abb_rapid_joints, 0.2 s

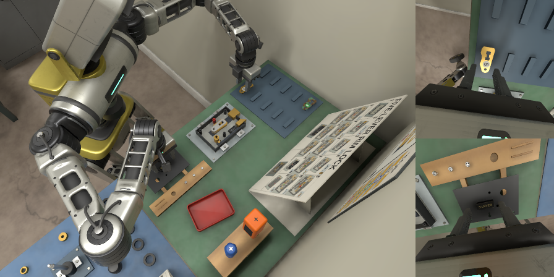R joints 99 37 -104 142 -92 79 -46, 249 -106 51, 0 0 -100, -49 -87 0, 61. L joints 82 62 -86 109 86 -88 103, 416 281 41, 0 0 -100, 84 -55 0, 38. Torso joints 381. Base. Camera 551 -396 896, -20 43 -88, 95 31 -6
T_ROB_R: MoveAbsJ [99.3,36.9,-104.0,141.6,-92.2,79.0,-46.5], vmax, fine, tool0;
T_ROB_R: g_MoveTo 60.9;
T_ROB_L: MoveAbsJ [82.2,62.2,-86.2,108.9,85.8,-88.4,103.5], vmax, fine, tool0;
T_ROB_L: g_MoveTo 38.0;
Set_torso [381.5];
Set_base [0.0,0.0,0.0];

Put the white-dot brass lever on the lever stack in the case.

T_ROB_L: MoveAbsJ [81.5,62.2,-86.4,108.7,85.2,-87.7,103.5], vmax, fine, tool0;
